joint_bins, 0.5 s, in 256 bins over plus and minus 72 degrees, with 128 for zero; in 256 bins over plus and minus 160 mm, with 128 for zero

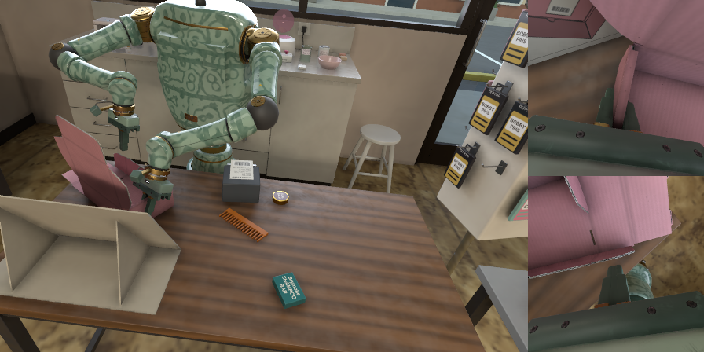R joints 78 33 -94 121 94 -108 -43, 390 -110 93, 17 -4 -99, -23 -97 0, 0. L joints 78 29 -100 87 67 -65 -101, 570 129 26, 43 -8 -90, -21 -98 -1, 9. Torso joints 338. Base. Camera 1089 694 686, -76 -30 -57, -42 90 8

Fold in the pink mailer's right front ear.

123 125 133 103 123 138 103 1 128 128 128 128 128 128 128 0 128 128 128 128
